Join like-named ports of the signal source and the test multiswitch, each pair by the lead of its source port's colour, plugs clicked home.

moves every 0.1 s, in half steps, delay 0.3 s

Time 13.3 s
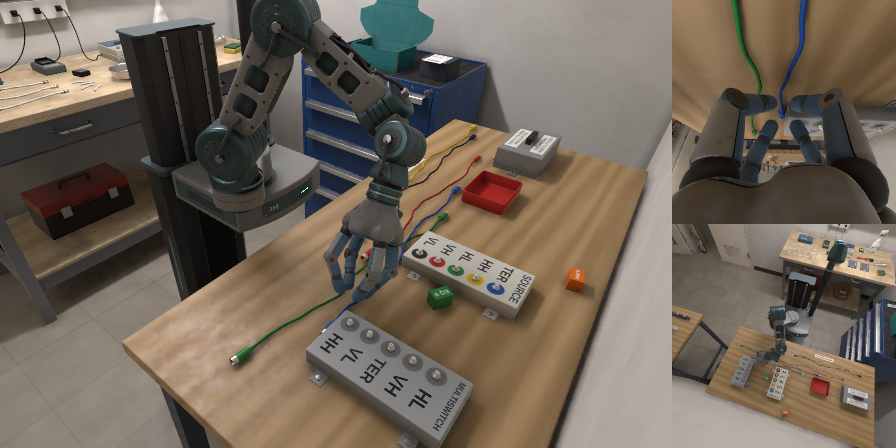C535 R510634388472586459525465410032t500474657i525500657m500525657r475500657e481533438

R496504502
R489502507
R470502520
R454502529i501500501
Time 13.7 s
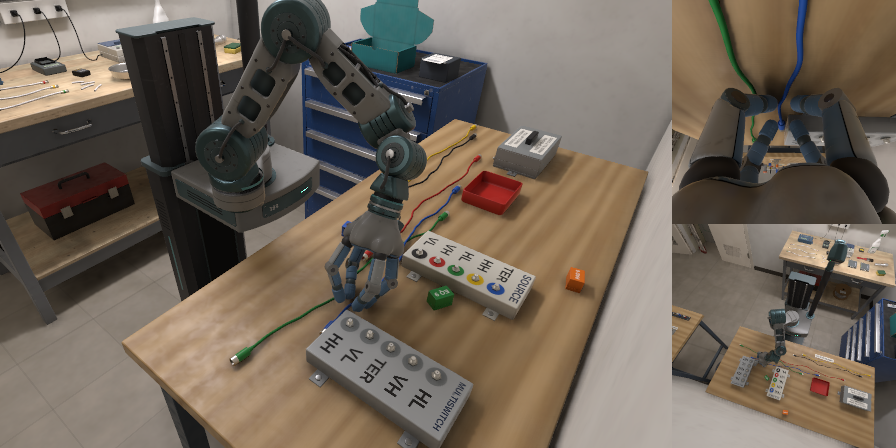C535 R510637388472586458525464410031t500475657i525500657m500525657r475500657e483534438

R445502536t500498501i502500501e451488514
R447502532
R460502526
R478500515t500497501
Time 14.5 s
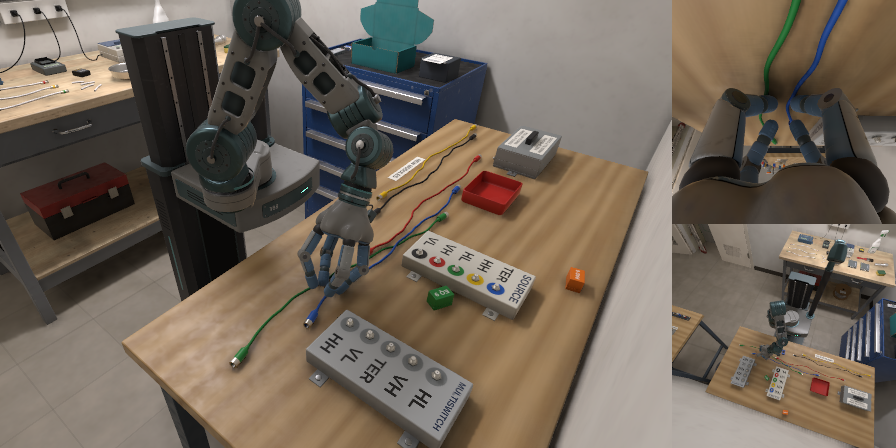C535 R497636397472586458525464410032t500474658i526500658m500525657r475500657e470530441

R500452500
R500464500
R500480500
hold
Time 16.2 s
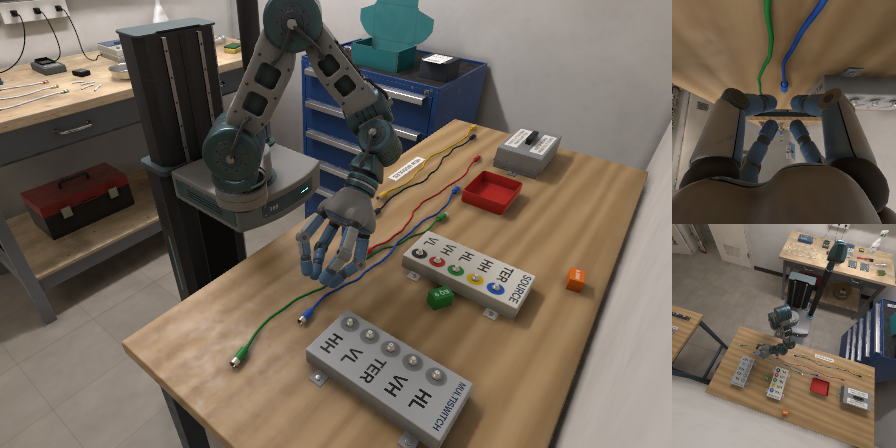C535 R494626391460565436535447423032t500474658i525500658m500525657r475500657e482532447

hold
hold
R489518482
R480534466
R475542458
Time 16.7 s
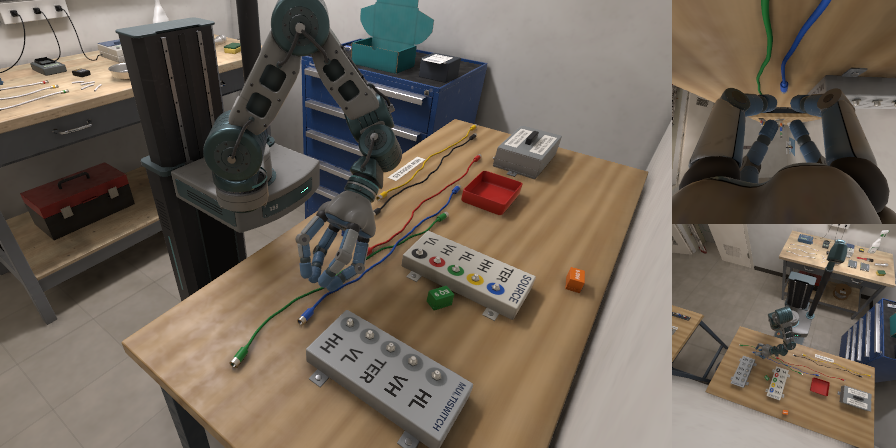C535 R494626390459564435535446424032t500474658i525500658m500525657r475500657e484533447

R479538465
R483528477
R492518486
hold
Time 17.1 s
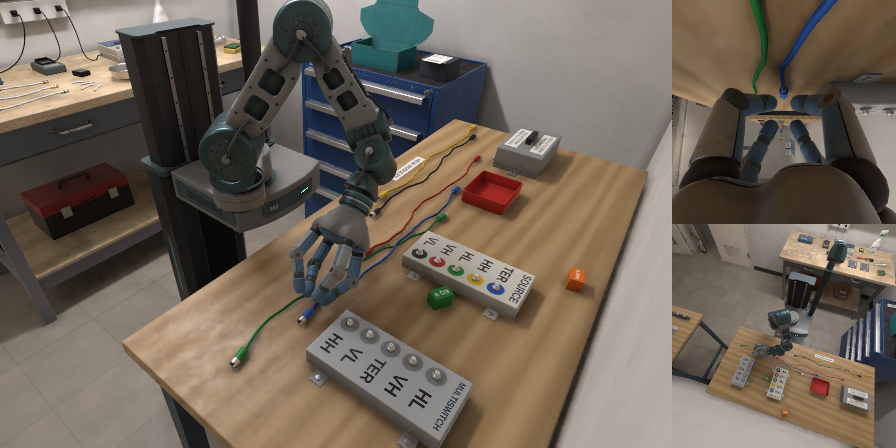C535 R490633384459564435535446424032t500474658i525500658m500525657r475500657e486536442

hold
R500500500
hold
hold
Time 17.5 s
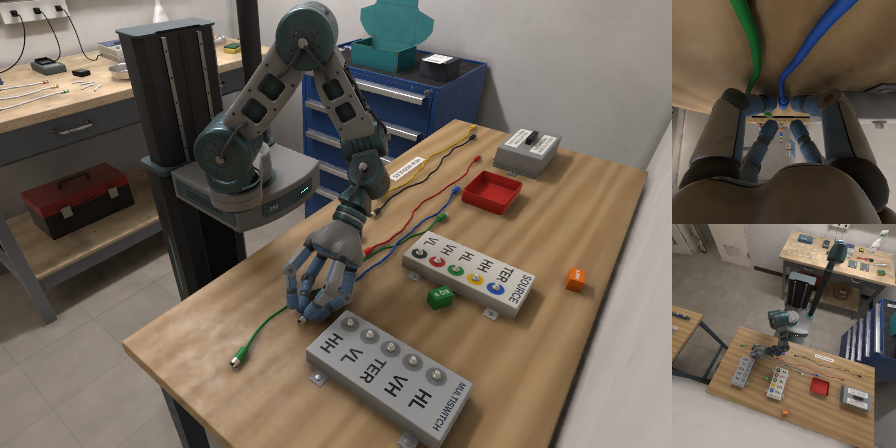C535 R489636381459564435535446424031t500475658i525500658m500525657r475500657e487537441

R500504500t500505500i494500500m500496500r504500500
R500506500
R500508500t500505500i494500500m500496500r504500500
R501508498t500499500i499500500m500496500r504500500
R501508498t500499500m500496500r504500500
R499510497m500496500r504500500
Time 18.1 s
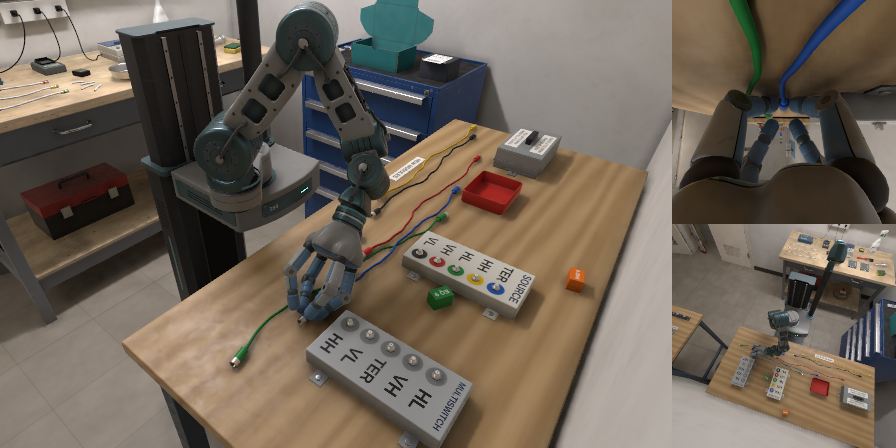C535 R489637381459564435535446424024t500479658i521500658m500522657r478500657e488538441

Ri501500500m500496500r505500500
R501510498m500496500
Rm500495500r505500500
Rm500495500r505500500
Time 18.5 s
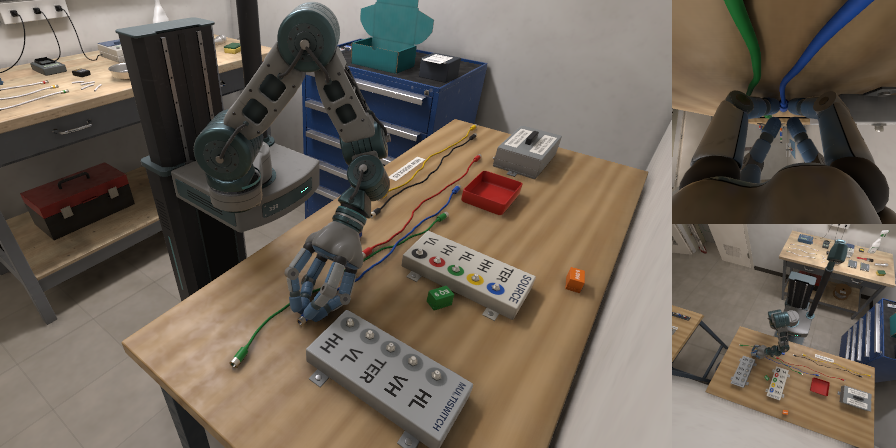C535 R489637381459564435535446424019t500480657i520500657m500518657r482500657e488538441

Rm500495500r505500500
Rm500495500r505500500
Rm500495500r505500500
Rm500494500r506500500
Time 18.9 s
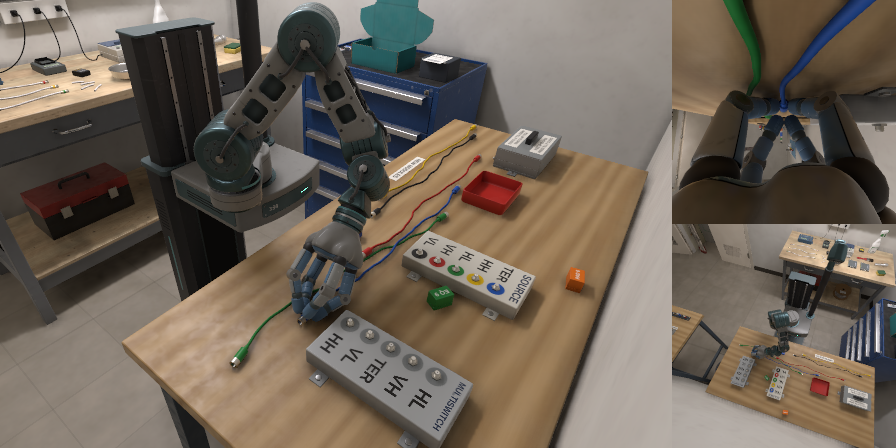C535 R489637381459564435535446424013t500480657i520500657m500513657r488500657e488538441

Rt500513494i479500489m500477485r523500485
Rt500526484i460500471m500459464r541500464
Rt500535473i450500452m500450443r550500443
Ri451500454m500452446r548500446
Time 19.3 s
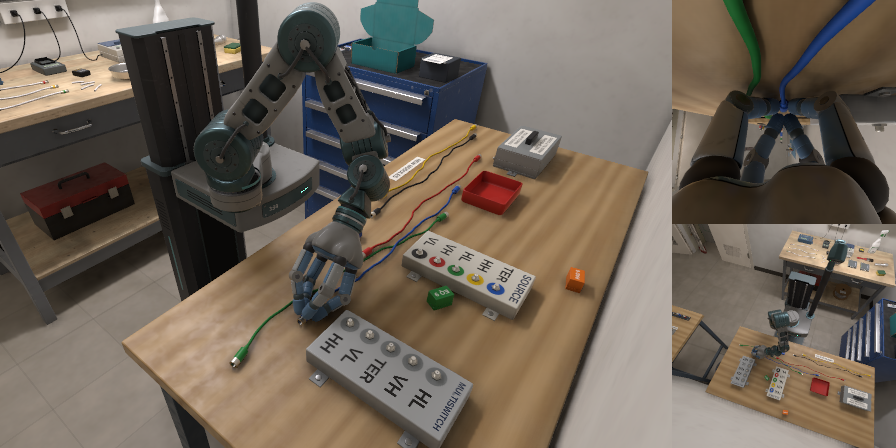C535 R489637381459564435535446424011t500480657i520500657m500510659r490500659e488538441

R498502499t500533476i452500454
R498492499501500498500
R497468494499500493500t500531477
R496434486497500480500t500530479i453500457m500454451r546500451
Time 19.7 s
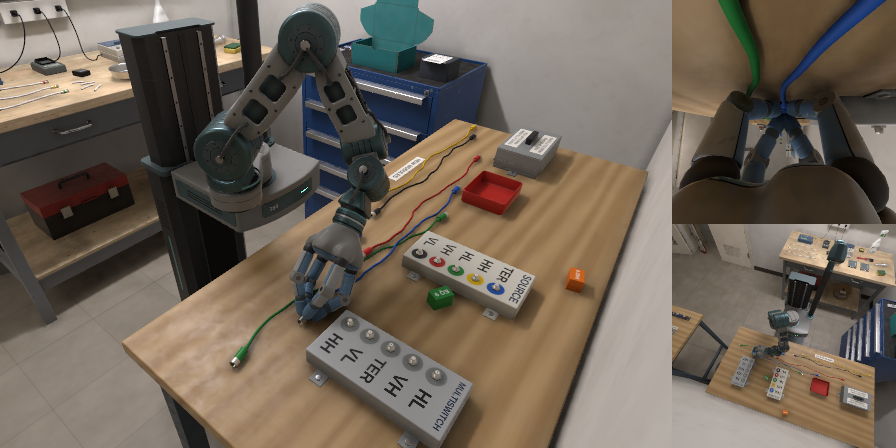C535 R489638381459564435535446424005t500484654i517500656m500508657r493500657e488538441

R495410476496502463500t500525484i458500466m500458460r541500460
R494400462495504444500t500521488i464500474m500464469r536500469
R495404451494508430500t500517490i469500479m500469475r531500475
R502418448493512423500t500521488i464500474m500464470r536500470
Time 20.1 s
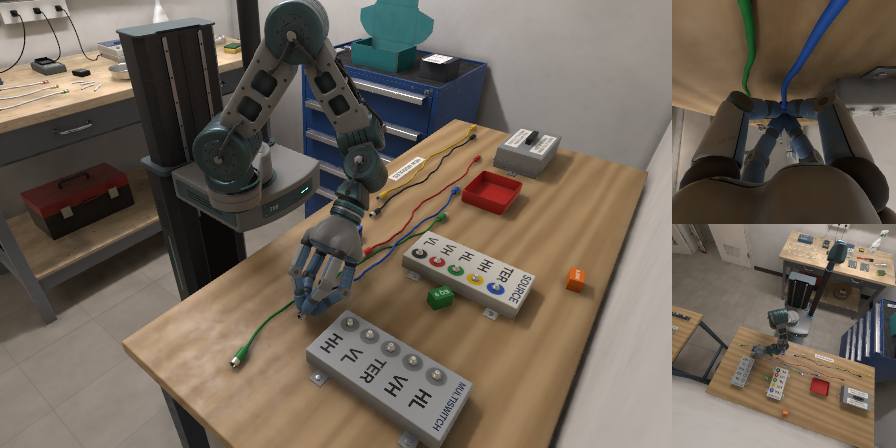C535 R489629379466568435530442424005t500484654i517500656m500508657r492500657e472530441

R513444450496516422500t500524484i460500468m500460463r540500463
R522474453499522421500t500528481i456500462m500456457r544500457
R531492458505526422500t500530478i453500456m500453450r546500450
R537500463513530425500t500532476i451500453m500452447r548500447
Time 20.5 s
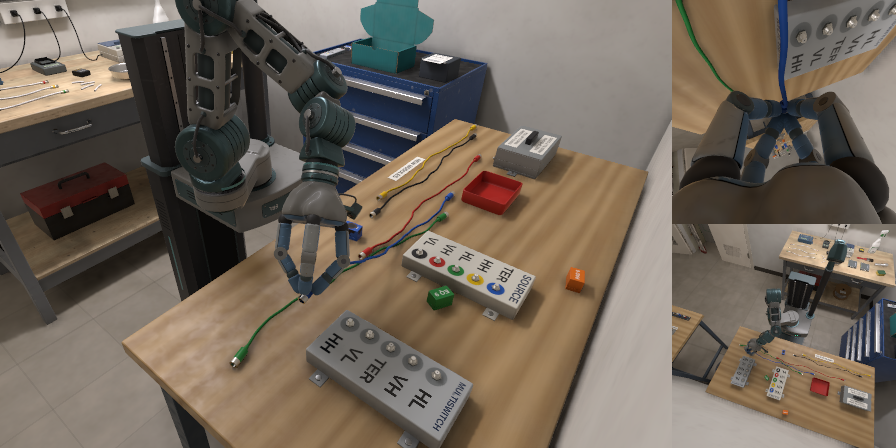C535 R490610369498574433492433426006t500483654i518500656m500508657r492500657e441524443

R543502469524530429500t500531477
R547502474539526435500
R551502479556512447500e498510455
R554502482567492460500
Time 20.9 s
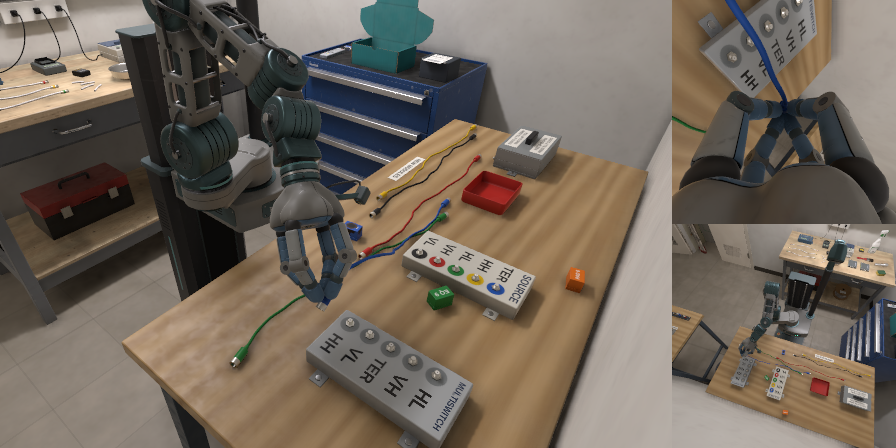C535 R497608361524572435446455429004t500485653i518500656m500508657r493500657e436524443

R551510483570470471500
R553524484566454478500
R546546487555450481500
R537570491545454482500
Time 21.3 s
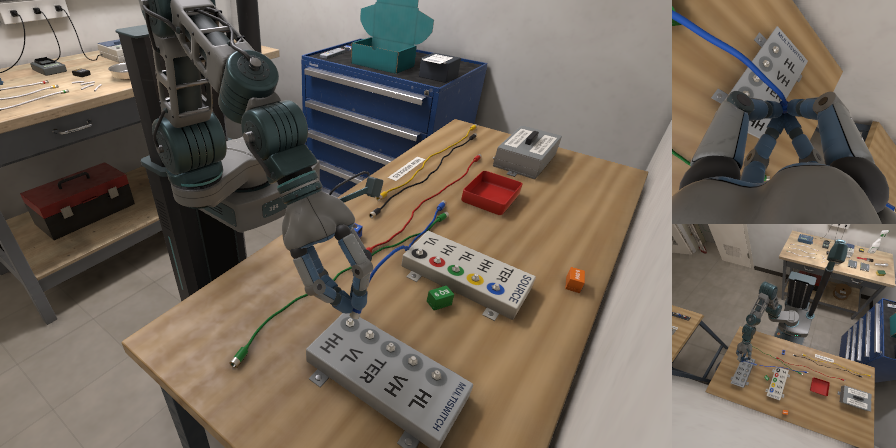C535 R508608358548580465435506424004t500485653i518500656m500508657r493500657e438528429

R528576495531464486500
R519564499519478490500
R510538503508488493500
R502516504
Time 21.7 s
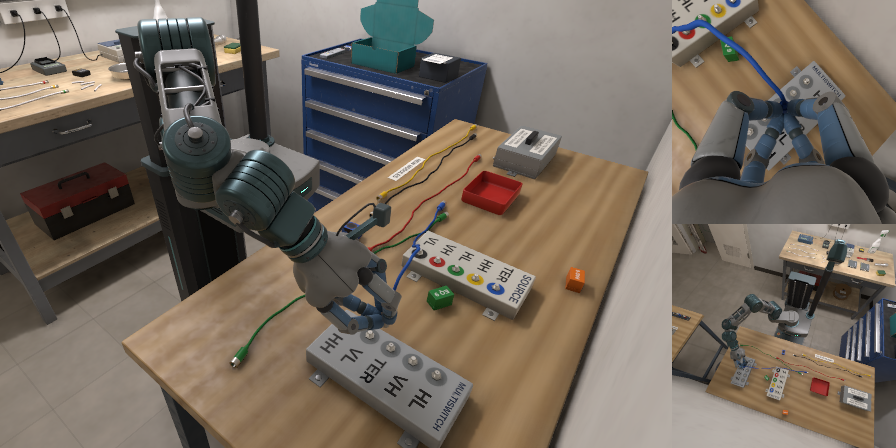C535 R517617357562578512464541416004t500485653i518500656m500508657r493500657e445546399

hold
hold
hold
R500502500
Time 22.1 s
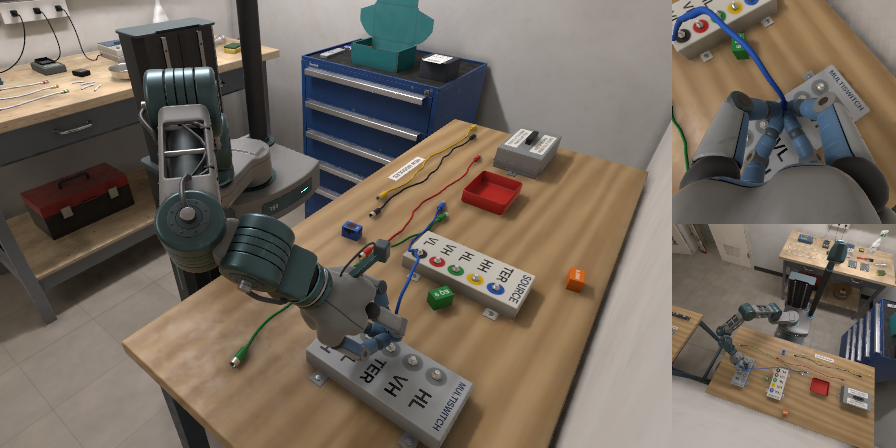C535 R519624357563575521472547416004t500485653i518500656m500508657r493500657e447551394

R500510500496496502500
R500516500491492504500
R502518501491492504500
R500518500t500526482i455500461m500456456r544500456
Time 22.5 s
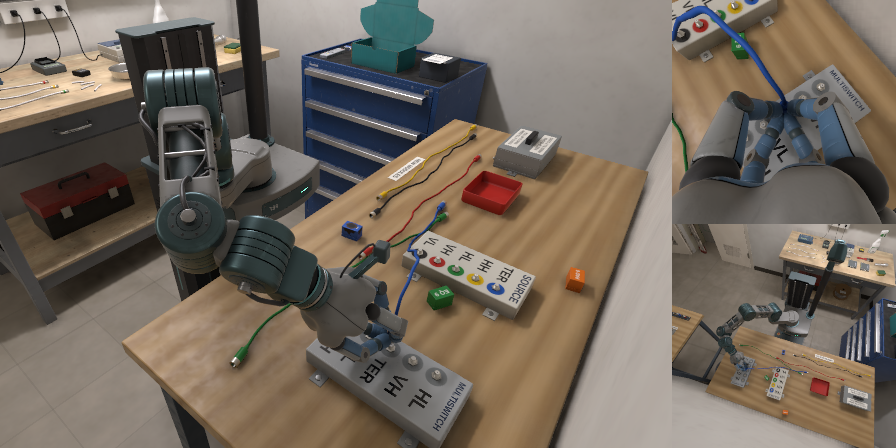C535 R519625357563575521473546416004t500485653i518500656m500508657r493500657e447551394

R500516500t500522486i460500469m500461464r539500464
R498514499t500517491i467500477m500467473r533500473
R498514499t500519489i464500474m500464470r535500470
R498516499t500523486i459500468m500460463r540500463
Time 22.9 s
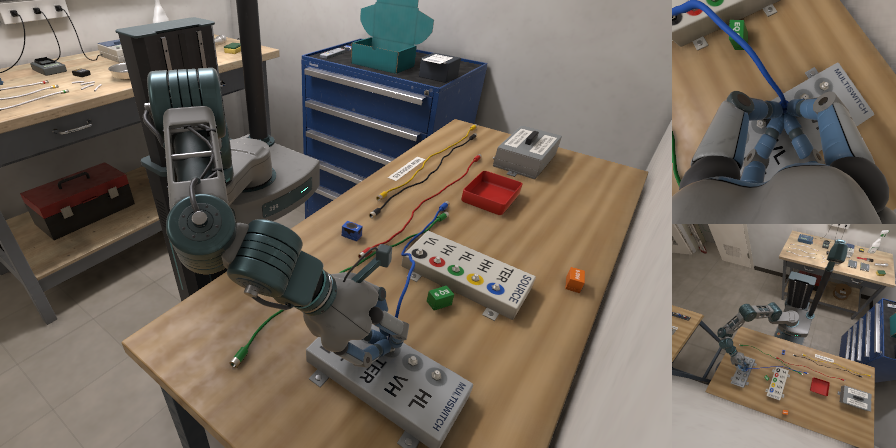C535 R519628357561577520475542413004t500485653i518500656m500508657r492500657e448552395

R500518500t500526483i456500462m500456457r543500457
Rt500529479i452500456m500453450r546500450
R500516500502502501500t500530477i451500453m500452447r547500447
R500518500t500530478r547500448
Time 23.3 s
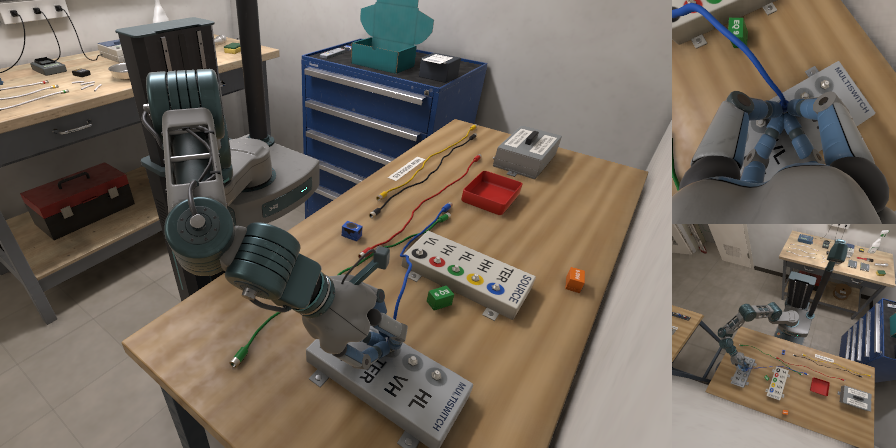C535 R519629357561576520476542413004t500485653i518500656m500508657r492500657e448552394

hold
hold
hold
hold
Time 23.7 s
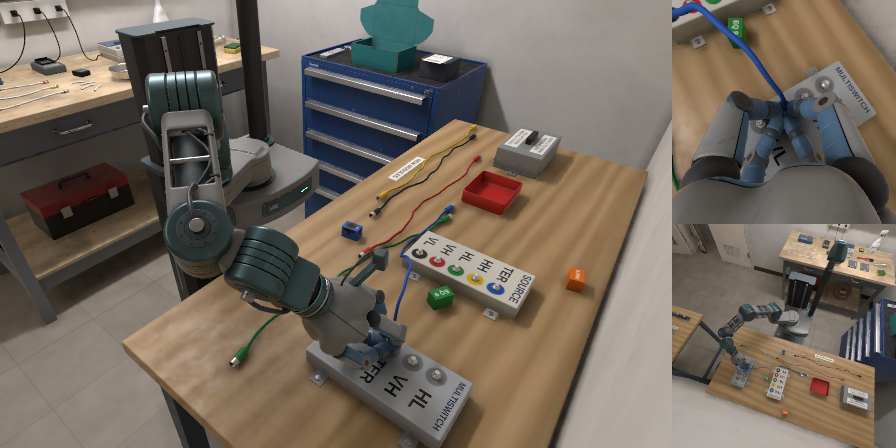C535 R519629357562576520476543413004t500485653i518500656m500508657r493500657e447552394

hold
hold
hold
hold
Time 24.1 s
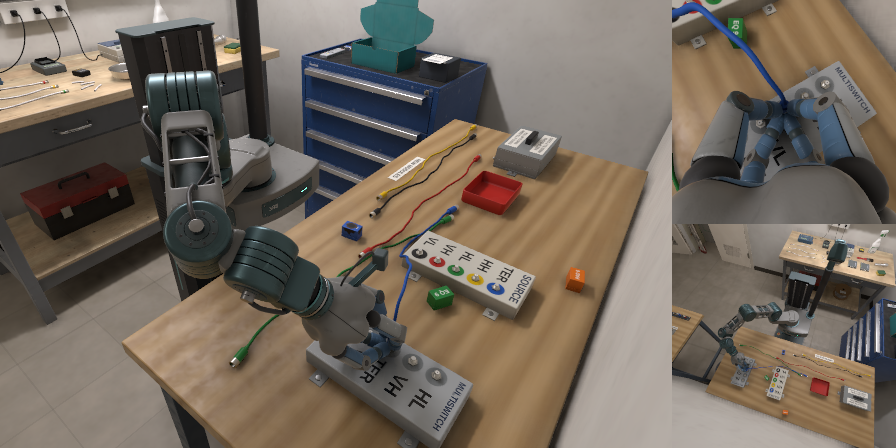C535 R519629357562576520476543413004t500485653i518500656m500508657r493500657e447552394

hold
hold
hold
hold
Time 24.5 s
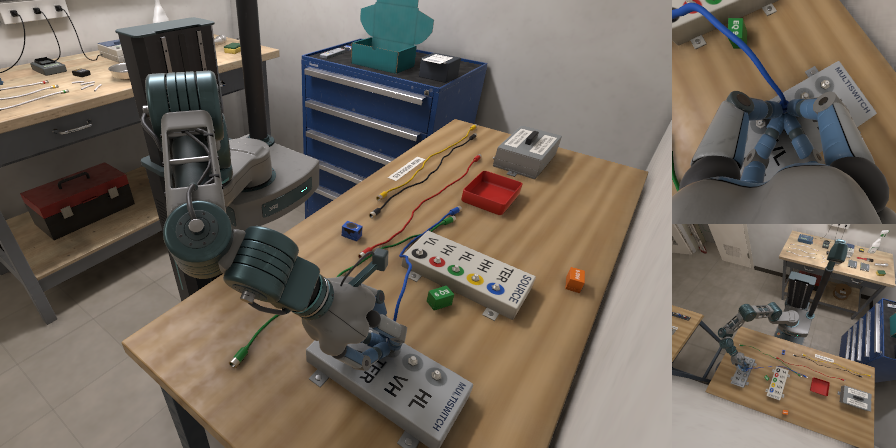C535 R519629357562576520476543413004t500485653i518500656m500508657r493500657e447552394

hold
hold
hold
hold
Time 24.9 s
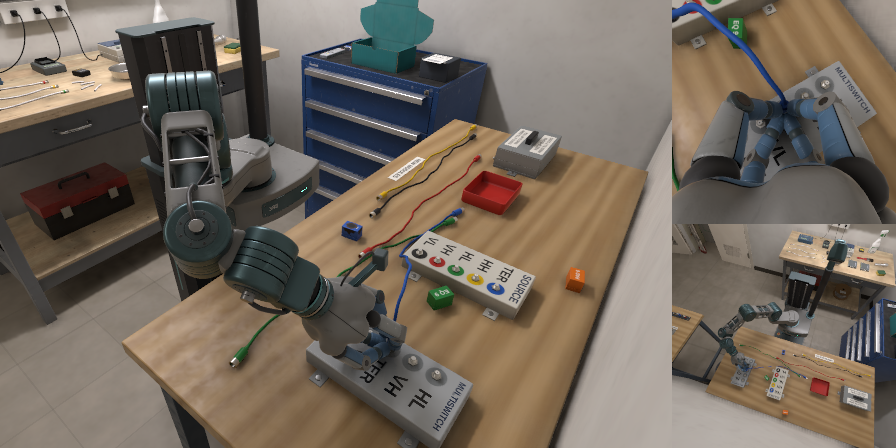C535 R519629357562576520476543413004t500485653i518500656m500508657r493500657e447552394

hold
hold
hold
hold
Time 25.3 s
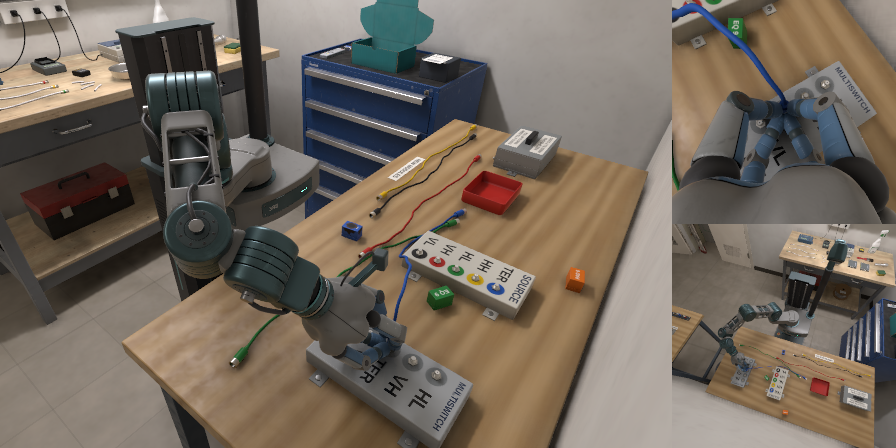C535 R519629357562576520476543413004t500485653i518500656m500508657r493500657e447552394

hold
hold
hold
hold
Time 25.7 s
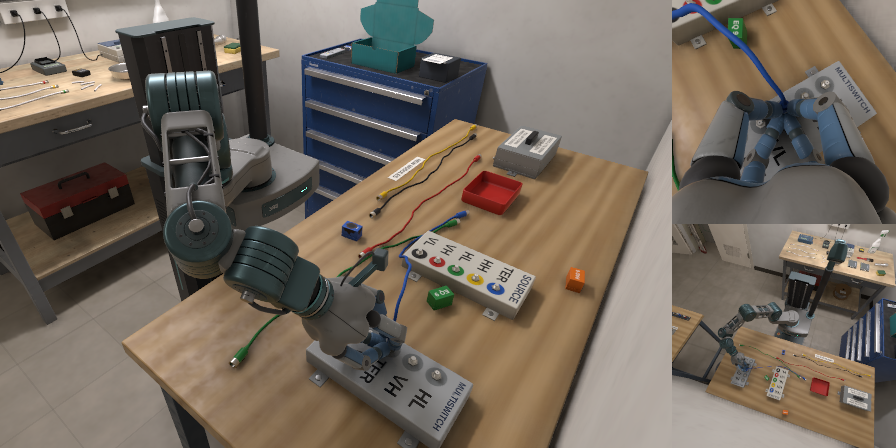C535 R519629357562576520476543413004t500485653i518500656m500508657r493500657e447552394

hold
hold
hold
hold
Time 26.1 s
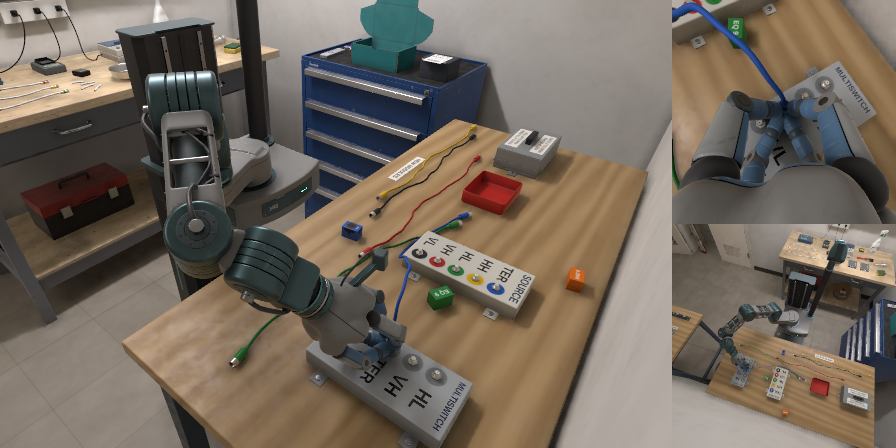C535 R519629357562576520476543413004t500485653i518500656m500508657r493500657e447552394

hold
hold
hold
hold
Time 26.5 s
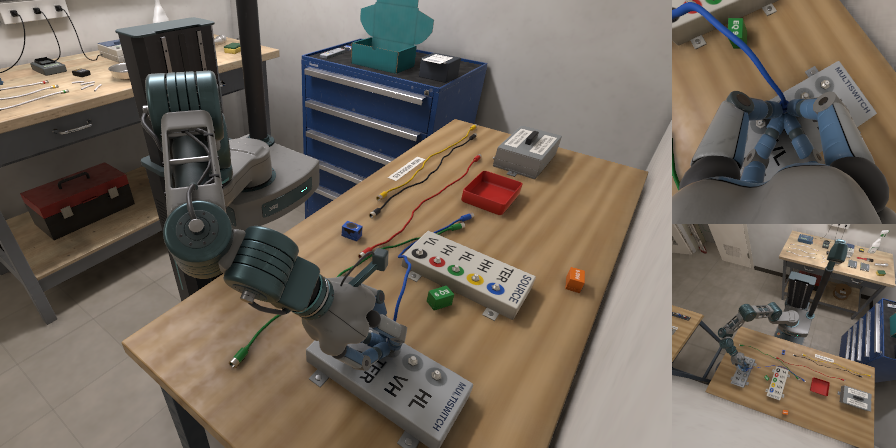C535 R519629357562576520476543413004t500485653i518500656m500508657r493500657e447552394

hold
hold
hold
hold
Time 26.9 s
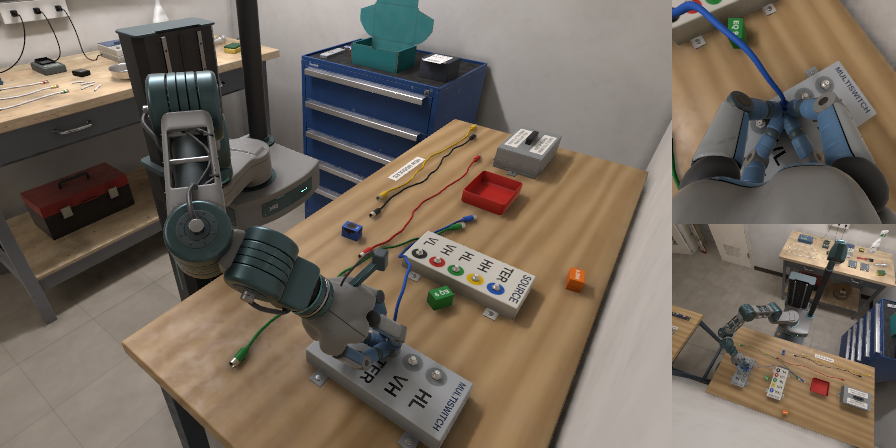C535 R519629357562576520476543413004t500485653i518500656m500508657r493500657e447552394

hold
hold
hold
hold
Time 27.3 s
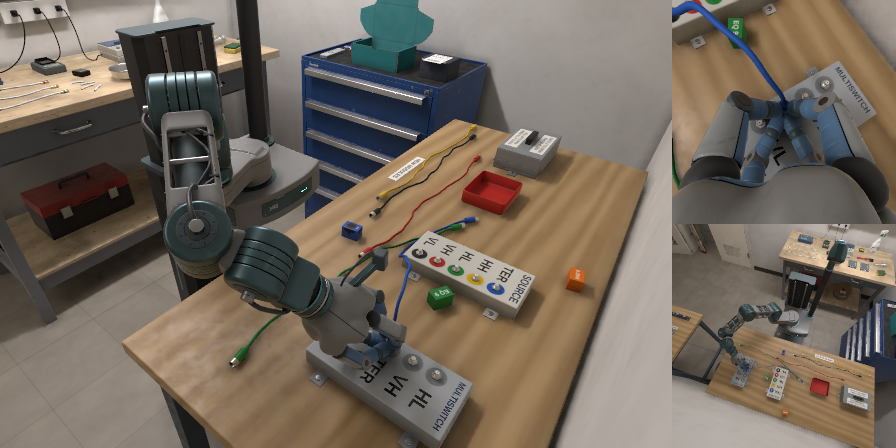C535 R519629357562576520476543413004t500485653i518500656m500508657r493500657e447552394

hold
hold
hold
hold
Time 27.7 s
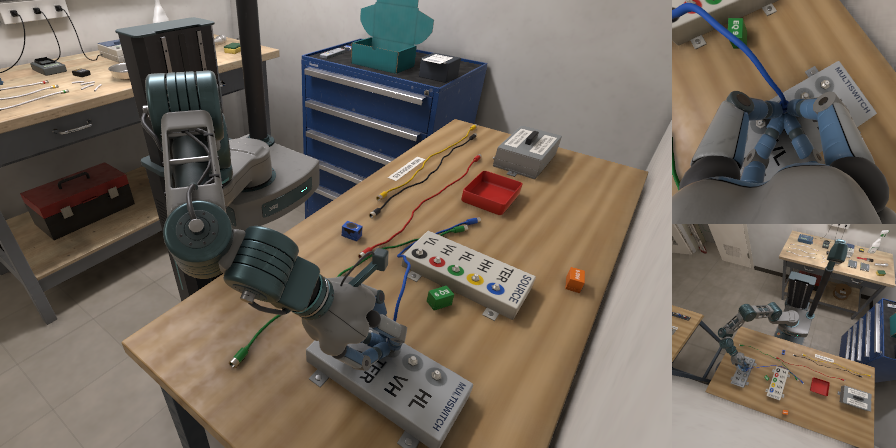C535 R519629357562576520476543413004t500485653i518500656m500508657r493500657e447552394

hold
hold
hold
hold
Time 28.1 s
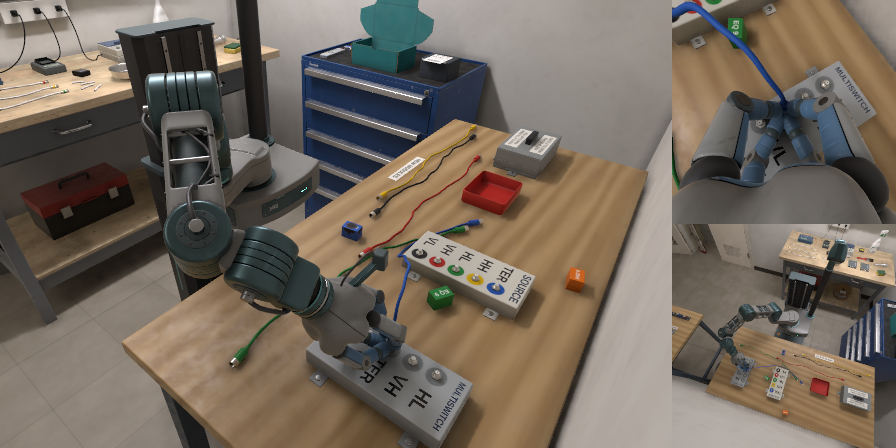C535 R519629357562576520476543413004t500485653i518500656m500508657r493500657e447552394

hold
hold
hold
hold
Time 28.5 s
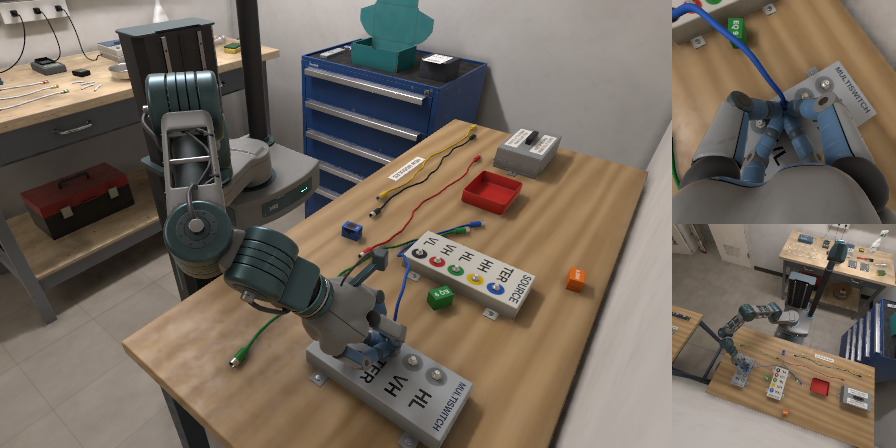C535 R519629357562576520476543413004t500485653i518500656m500508657r493500657e447552394

hold
hold
hold
hold
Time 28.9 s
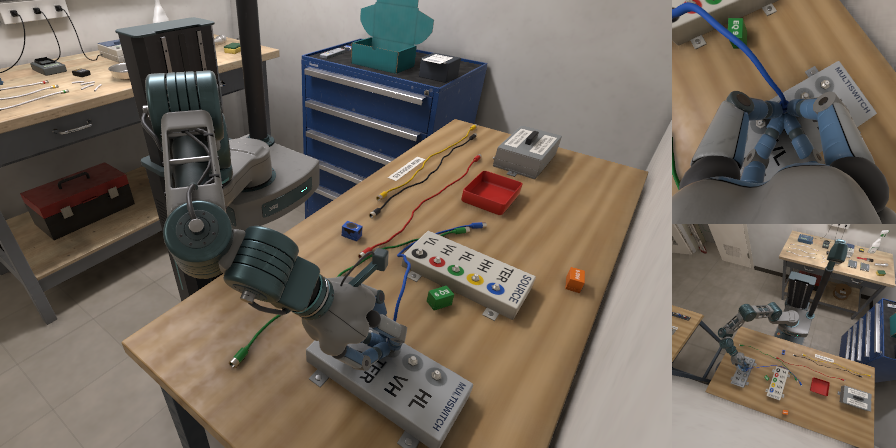C535 R519629357562576520476543413004t500485653i518500656m500508657r493500657e447552394

hold
hold
hold
hold
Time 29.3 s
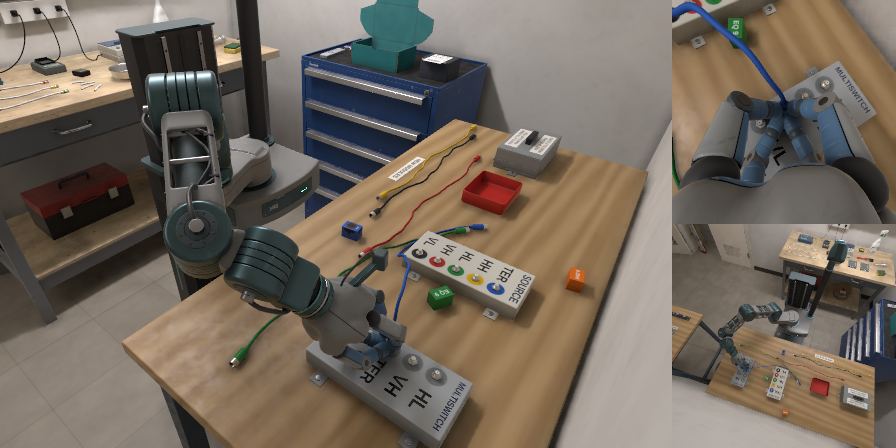C535 R519629357562576520476543413004t500485653i518500656m500508657r493500657e447552394

hold
hold
hold
hold
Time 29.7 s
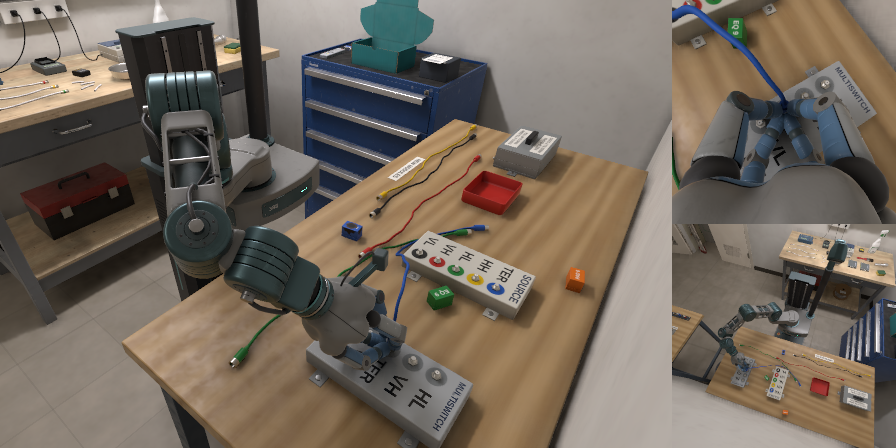C535 R519629357562576520476543413004t500485653i518500656m500508657r493500657e447552394

hold
hold
hold
hold
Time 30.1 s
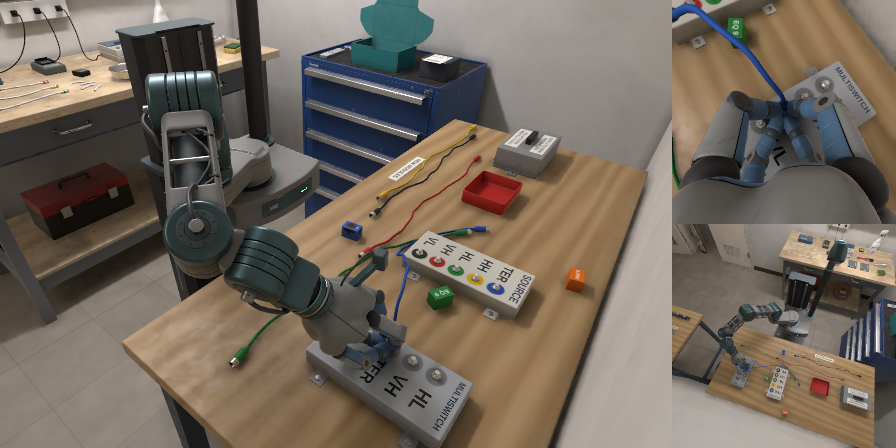C535 R519629357562576520476543413004t500485653i518500656m500508657r493500657e447552394

R498510499t500526482i456500462m500457457r543500457
R493504496t500512494i478500488m500478486r521500486
R477496492t500499500i501500500m500501500r499500500
R460488486501500503500t500497500i503500500m500503500r497500500
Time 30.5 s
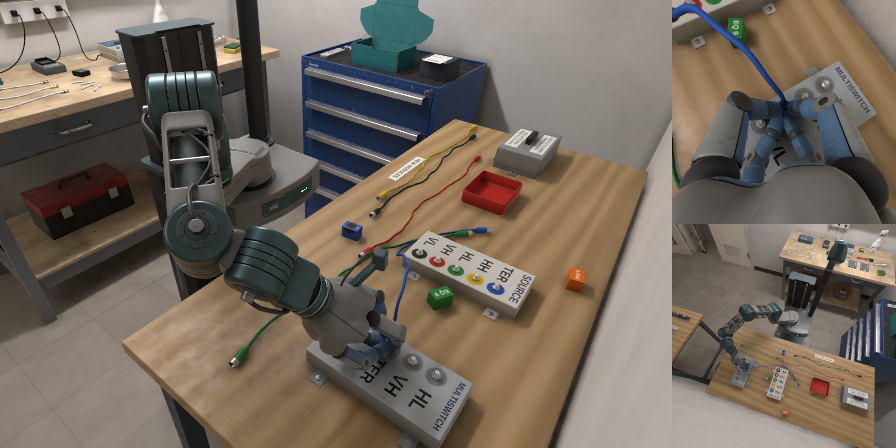C535 R519629357562576520476543413004t500485653i518500656m500508657r493500657e447552394

R448476482t500495500i505500500m500504500r496500500
R452470484t500492502i507500501m500514499r486500499
R461472487t500495503i505500501r487500500
R472478489t500497503r489500500
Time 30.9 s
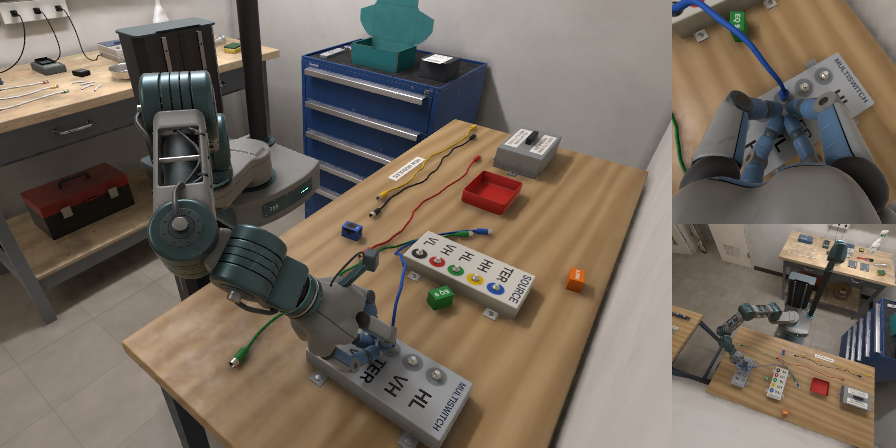C535 R512626354561577520475543413011t500482653i520500656m500512658r488500658e444552394

R487488495t500498502
Rt500498501i501500500
Ri501500500
hold
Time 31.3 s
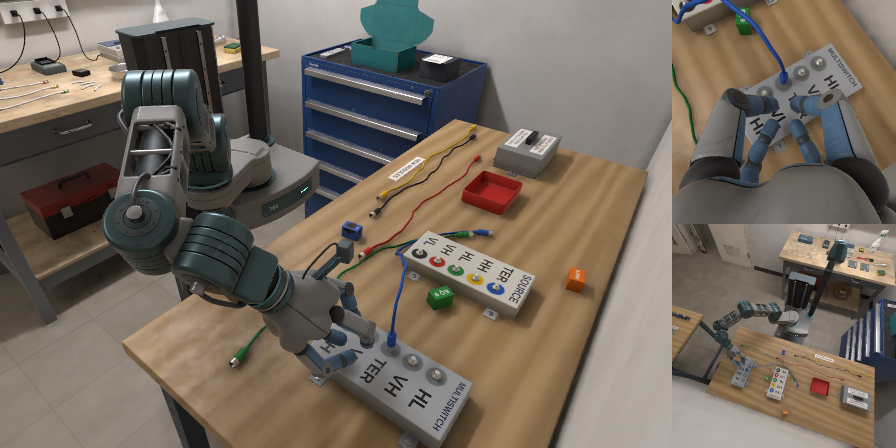C535 R506622352561577520475543413029t500476657i524500657m500525657r475500657e441551393

hold
hold
hold
hold
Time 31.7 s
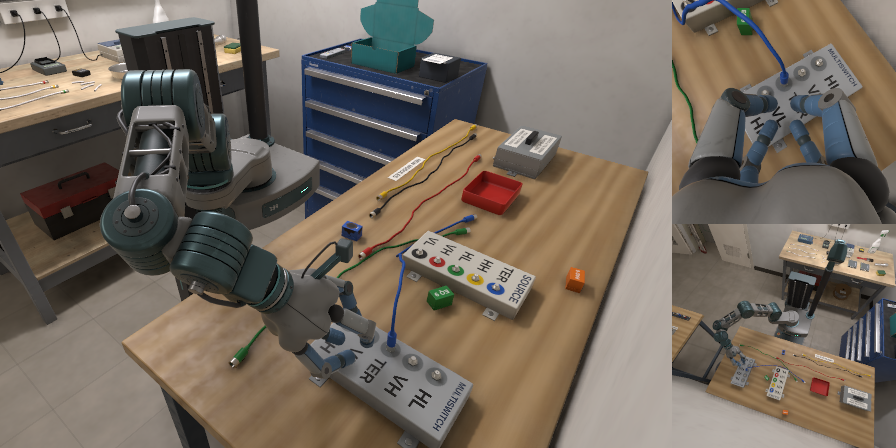C535 R506622352561577520475543413031t500475657i525500657m500525657r474500657e441551393

hold
hold
hold
hold
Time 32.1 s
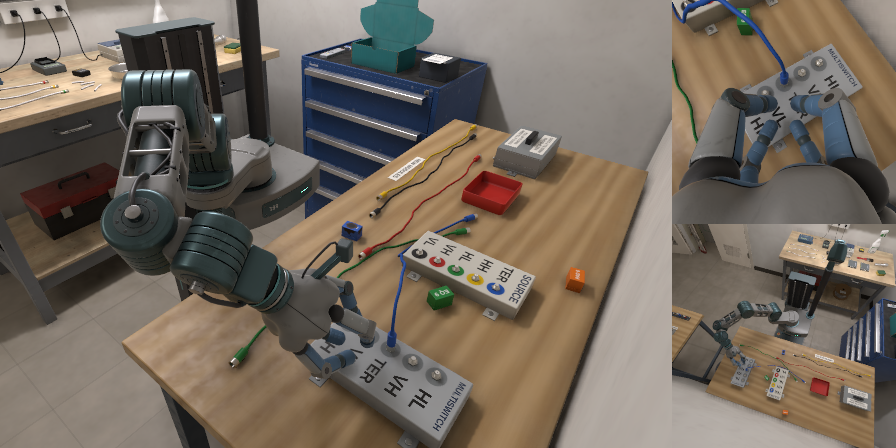C535 R506622352561577520475543413031t500475657i525500657m500525657r474500657e441551393

hold
hold
hold
hold
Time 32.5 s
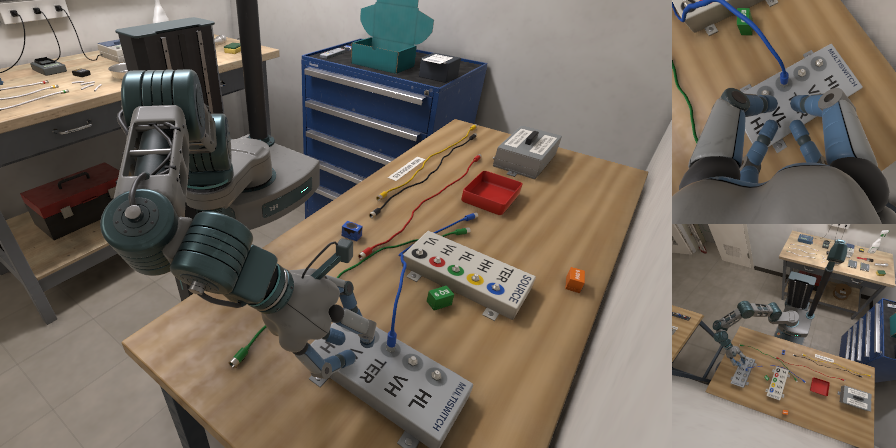C535 R506622352561577520475543413031t500475657i525500657m500525657r474500657e441551393

hold
hold
hold
hold
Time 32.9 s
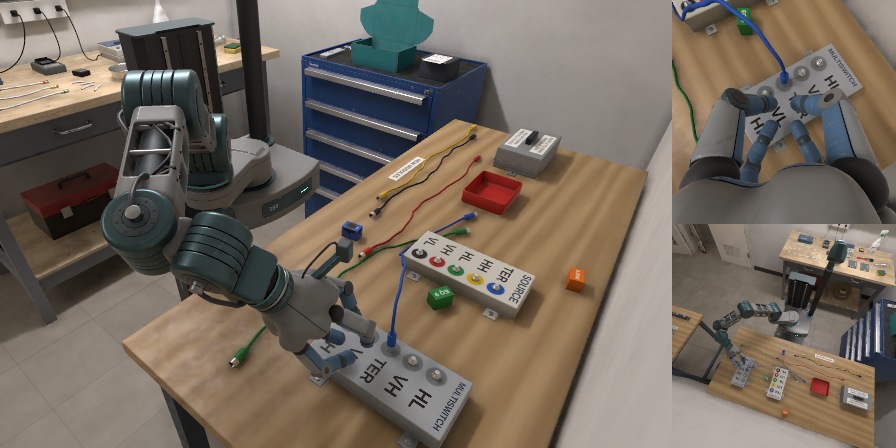C535 R506622352561577520475543413031t500475657i525500657m500525657r474500657e441551393

hold
hold
hold
hold
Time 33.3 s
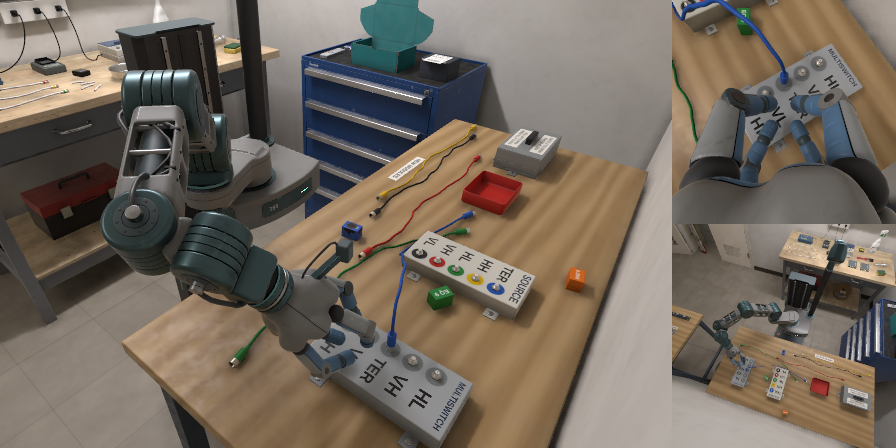C535 R506622352561577520475543413031t500475657i525500657m500525657r474500657e441551393

hold
hold
hold
hold
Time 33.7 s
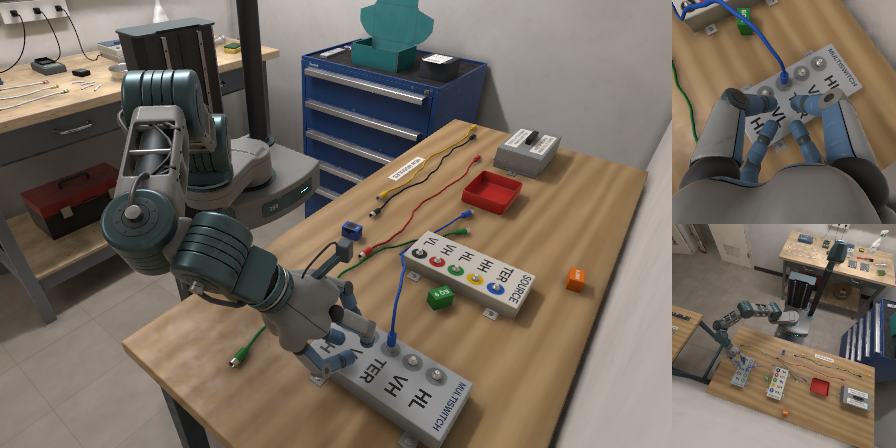C535 R506622352561577520475543413031t500475657i525500657m500525657r474500657e441551393

hold
hold
hold
hold
